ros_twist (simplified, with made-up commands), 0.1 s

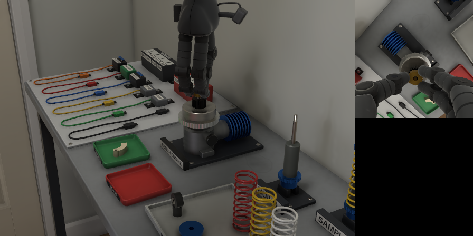R 573 283 149, 1 0 -100, -47 -89 -1, 14, tips 0 -19 177, 15 17 178, -15 18 177. Camera 421 -615 529, 11 89 -45, 99 -12 -1

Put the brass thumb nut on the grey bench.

twist: {linear: {x: -0.006, y: -0.002, z: 0.000}, angular: {x: -0.01, y: -0.04, z: 1.78}}
gripper: {position: 0.000}
thumb: {thumb_x: 0.000, thumb_y: 0.000, thumb_z: 0.000}
index: {index_x: 0.000, index_y: 0.000, index_z: 0.000}
middle: {middle_x: 0.000, middle_y: 0.000, middle_z: 0.000}
